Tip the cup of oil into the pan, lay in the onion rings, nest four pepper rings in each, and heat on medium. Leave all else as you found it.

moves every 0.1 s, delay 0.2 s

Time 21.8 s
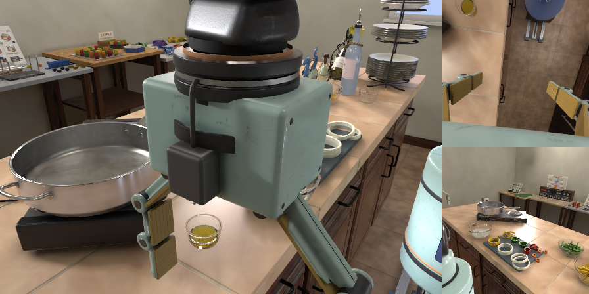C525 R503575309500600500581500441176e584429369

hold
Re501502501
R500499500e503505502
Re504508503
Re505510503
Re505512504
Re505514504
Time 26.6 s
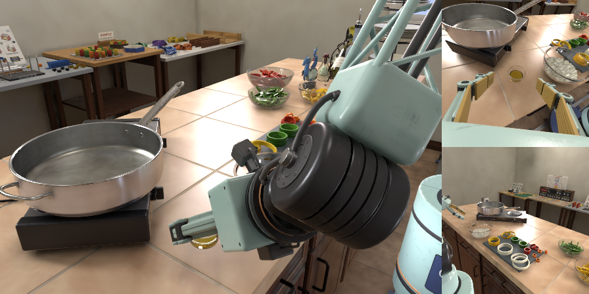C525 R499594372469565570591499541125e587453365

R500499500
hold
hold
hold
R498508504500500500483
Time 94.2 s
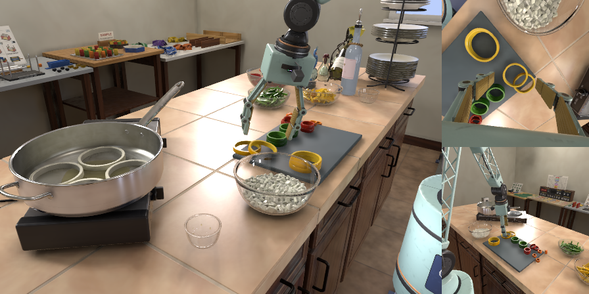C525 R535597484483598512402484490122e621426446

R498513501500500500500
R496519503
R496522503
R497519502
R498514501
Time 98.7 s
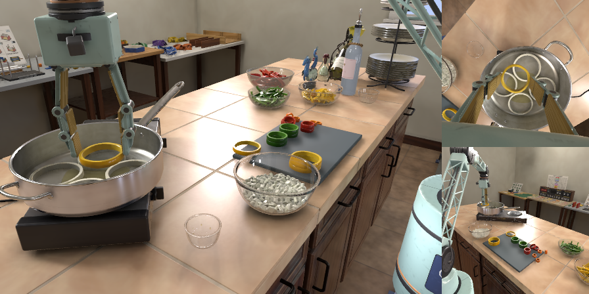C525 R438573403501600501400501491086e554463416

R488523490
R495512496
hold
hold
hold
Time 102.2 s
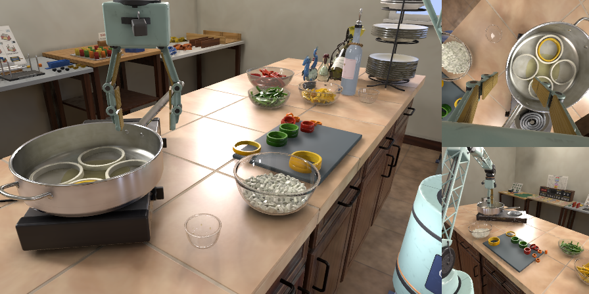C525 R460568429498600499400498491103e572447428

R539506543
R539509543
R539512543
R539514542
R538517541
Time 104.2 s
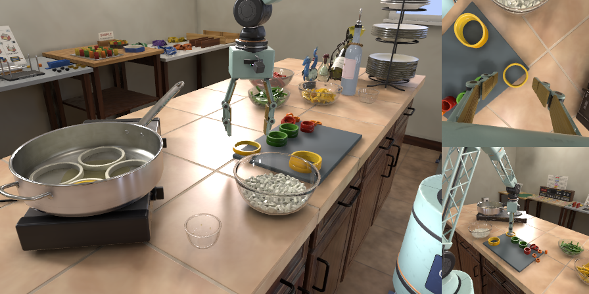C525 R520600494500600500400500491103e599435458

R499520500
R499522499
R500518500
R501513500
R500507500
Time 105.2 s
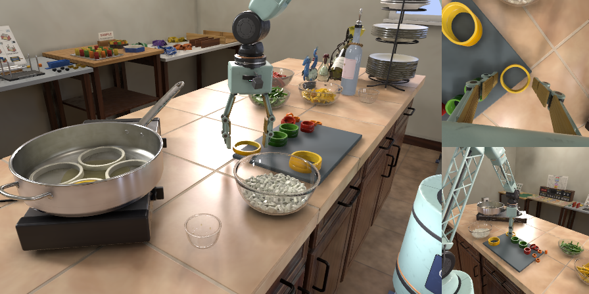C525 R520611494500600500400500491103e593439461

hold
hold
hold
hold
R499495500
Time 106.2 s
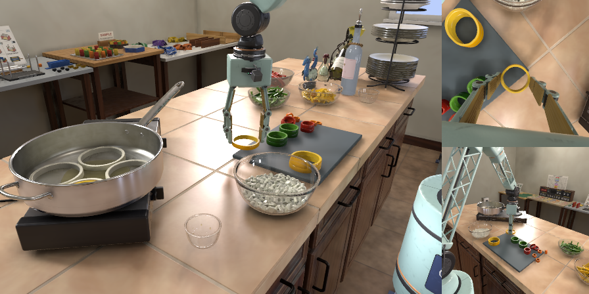C525 R518601493500600500400500491086e597436458

R471454483
R470455482
R468457480
R464461478
R460466476
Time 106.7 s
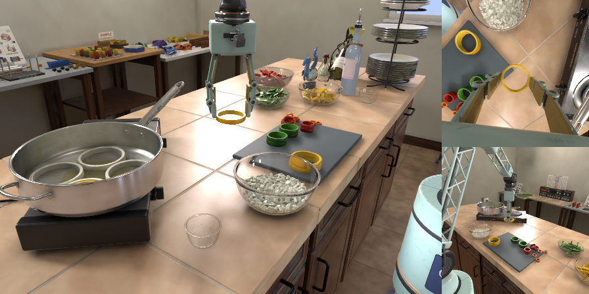C525 R505579485500600501400500491086e600434452

R458472474
R455477472
R453483471
R451489471
R450494470
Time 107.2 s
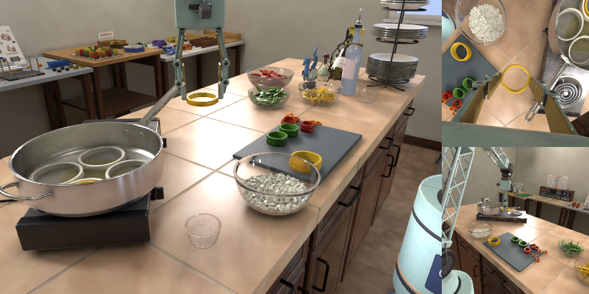C525 R482562471501600501400501491086e590438445

R449497470
R450501469
R450503469
R449505469
R449507470
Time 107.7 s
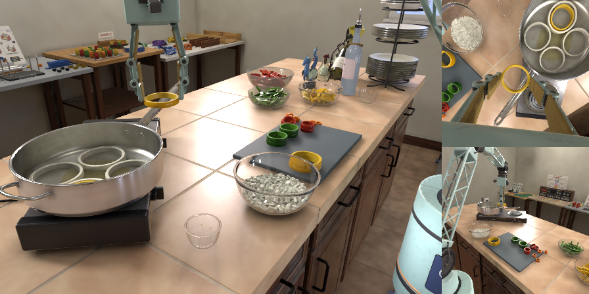C525 R457560455502600501400502491086e570450440

R450508470
R453514471
R457524474
R465536479
R478546487
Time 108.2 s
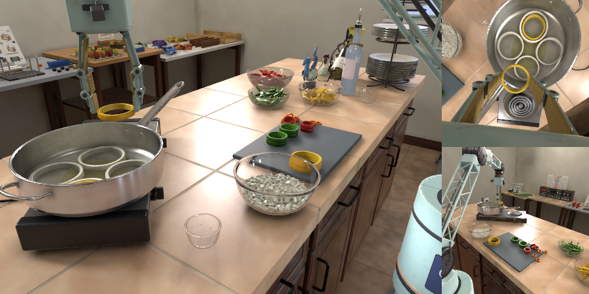C525 R435564442502600501400502491086e553463435

R490545494
R496536498
R499521500
R500509500
hold
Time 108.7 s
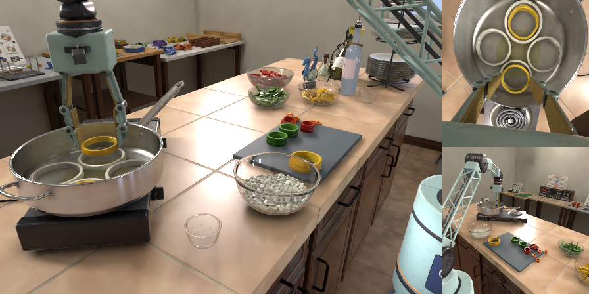C525 R427584437501600500400501491086e542475433

hold
hold
hold
R501506500
R501511500
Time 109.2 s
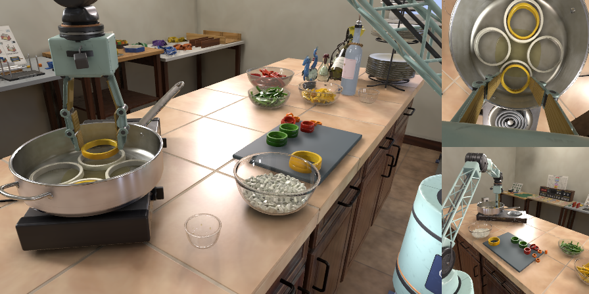C525 R427585437500600500400500491086e542474433

R500514500
R499511500
R499506500
hold
R501501500
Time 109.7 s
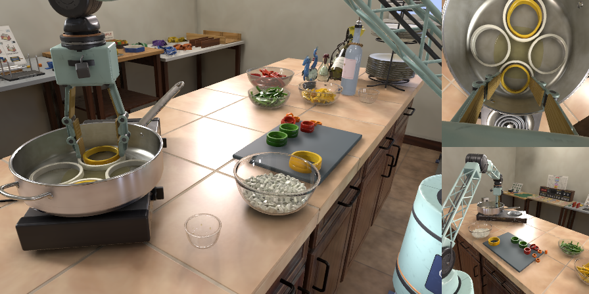C525 R427590437500600500400500491086e541475433

hold
hold
hold
hold
R500501500500500500517
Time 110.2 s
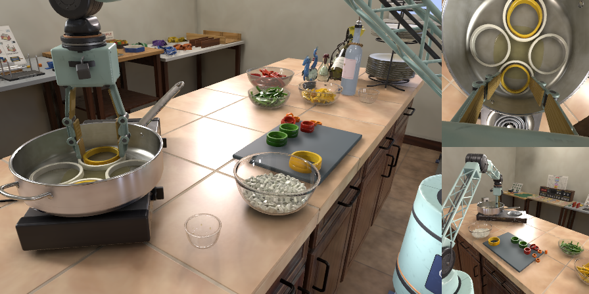C525 R427590437500600500400500491086e541475433

hold
hold
hold
R500498500
R500490500
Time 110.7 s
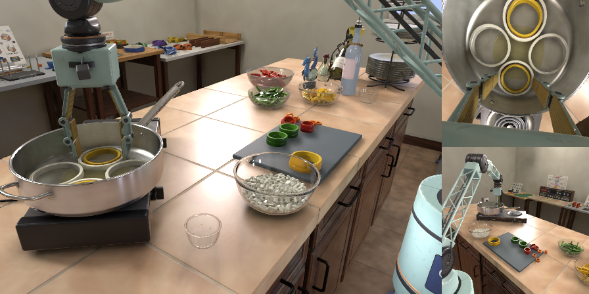C525 R427590437500600500400500491103e541475433

R501480500
R504465501500498500500
R508454502500496500500
R519449504500491500500
R529452506500487500500
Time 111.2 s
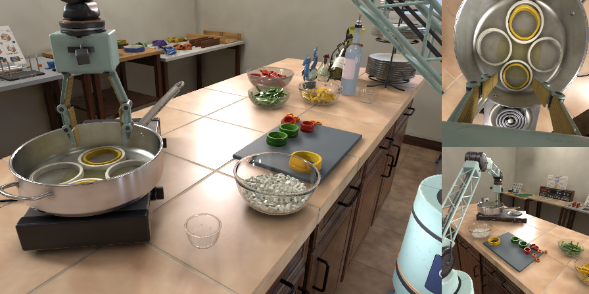C525 R429577437500600500401500489103e545471433

R540463509500483499500
R548476511500481499500
R553491513500480499500
R557500514501480498500
R556508513501480498500
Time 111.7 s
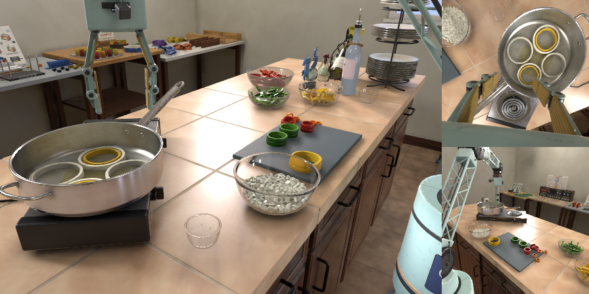C525 R446561441498600500407498463103e561456434

R555514512501481498500
R555515513500481498500
R555515513500480497500
R554515513500480497500
R554515513501480498500
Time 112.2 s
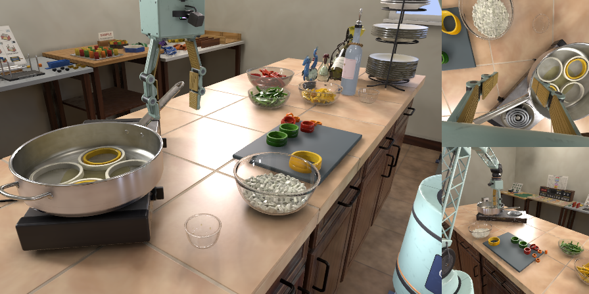C525 R478567449498600500429498430103e588438437

R555516513501480498500
R555515512501480498500
R554515513501481498500
R555515513501481498500
R555516512501480497500
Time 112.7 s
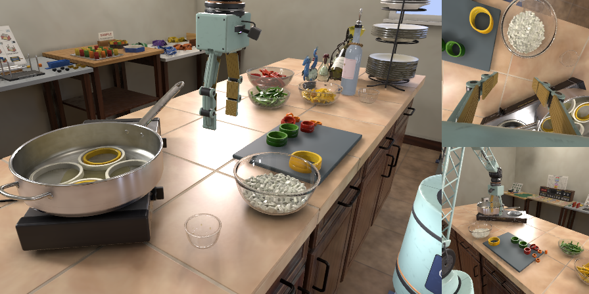C525 R503575454498600500455499411103e603431438

R554516512501480497500
R553516513501480498500
R555516513501481498500
R554516513501483498500
R553518512501486498500
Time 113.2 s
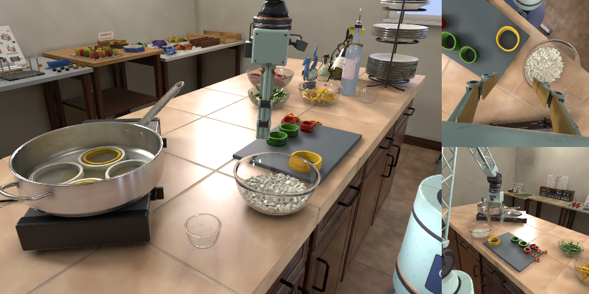C525 R534584462498600500493500400103e624424439

R552520512501490498500
R547521511501495498500
R534519509
R521516505501500497500
R509510502
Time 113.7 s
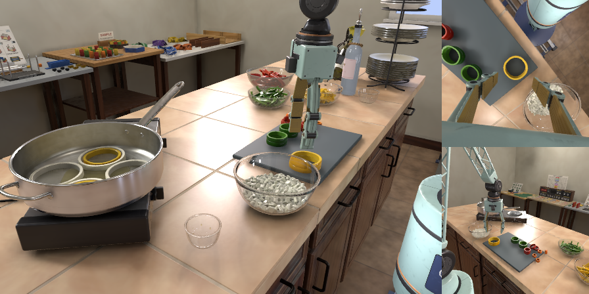C525 R558594467497600500509500400103e634422440

hold
hold
hold
R500506500
R500513500
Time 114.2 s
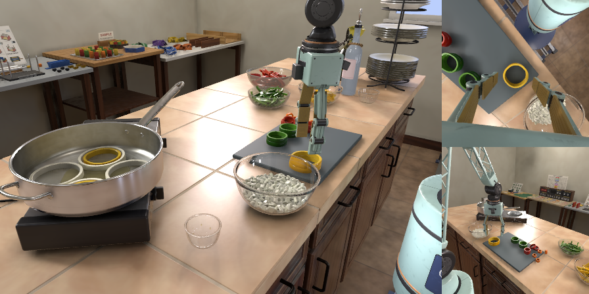C525 R561597468500600500509500400103e633422441

R499519500
R500521499
R500518499
R500513500
R501506500
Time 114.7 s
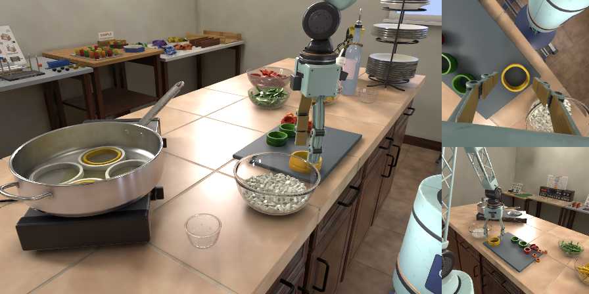C525 R560605468500600500509500400103e624425443

R500502500
hold
hold
R500500500500500500479
hold
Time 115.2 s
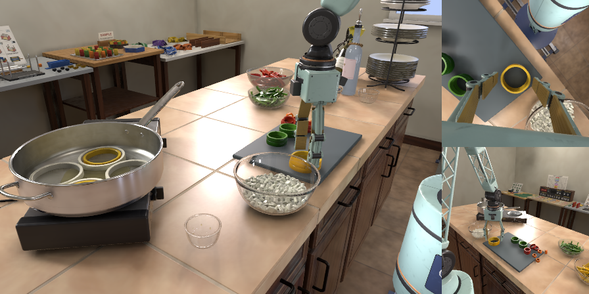C525 R560607467500600500509500400103e623425444

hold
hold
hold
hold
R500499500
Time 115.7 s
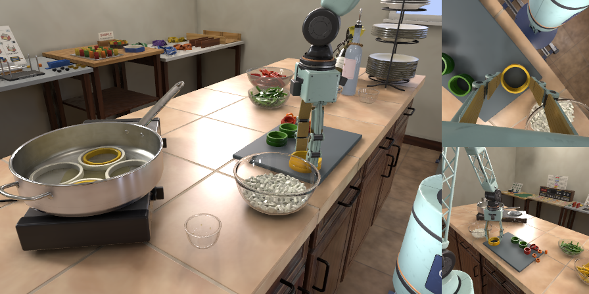C525 R560607467500600500509500400086e623425444

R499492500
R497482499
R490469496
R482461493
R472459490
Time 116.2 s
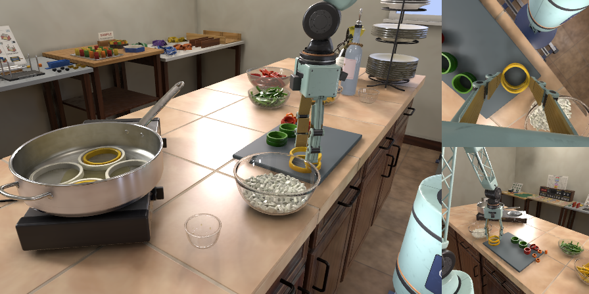C525 R559600467499600501509501400086e629423441

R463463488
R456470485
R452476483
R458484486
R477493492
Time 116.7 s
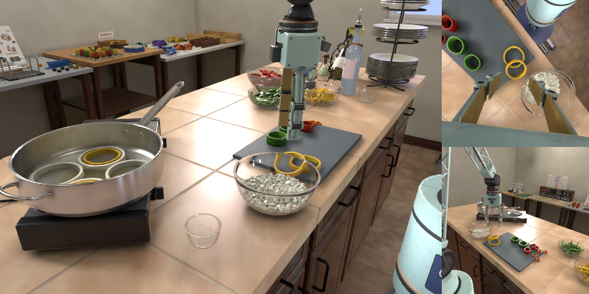C525 R543583461501600502509502400082e631422438

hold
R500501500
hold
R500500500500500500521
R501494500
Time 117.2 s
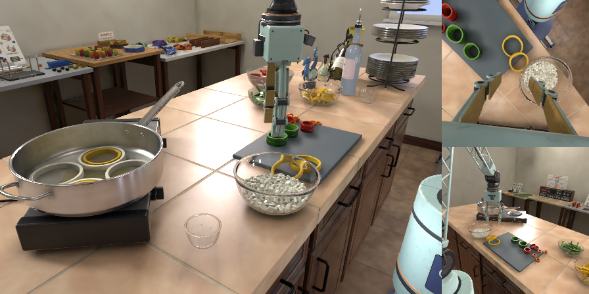C525 R534580458501600501509501400082e625424437

R501486500
R503482500500496499500
R506485500499490498500
R506494500498485498500
R506504500498483497500
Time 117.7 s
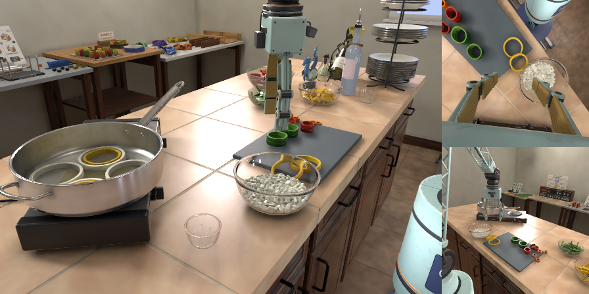C525 R536574458502600501515500401103e629423436

R503511500498482497500
R502513500497481497500
R503511500497481497500
R502512501497482497500
R502512500497482497500
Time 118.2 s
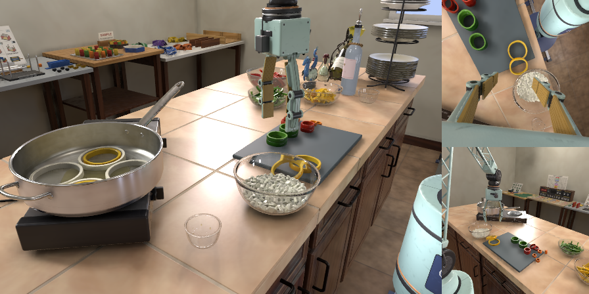C525 R538578458506600497546495411103e625424438

R502512501497482498500
R502512500497482498500
R503512500497482498500
R502511500496482498500
R502511500496482498500
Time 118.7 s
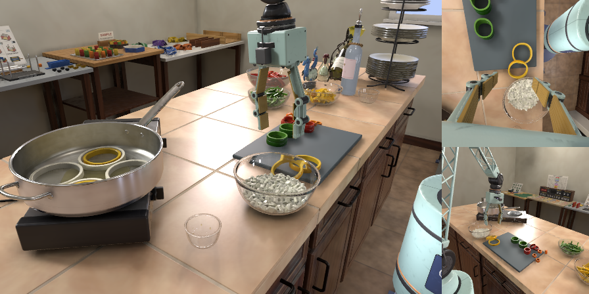C525 R539584459511599495570488429103e619426440

R502512500496482499500
R503512499496482499500
R505515500496484499500
R506521500496487499500
R506523500498491499500
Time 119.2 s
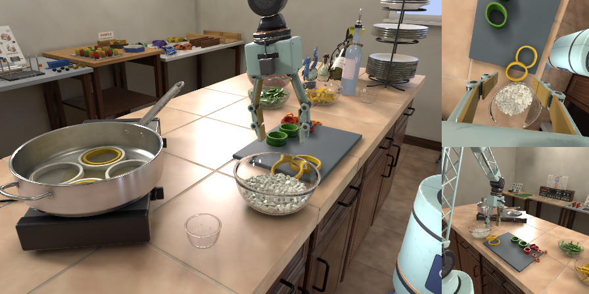C525 R540591458517598492589482459103e611428443

R505522499
R503515499
R502506500
hold
hold
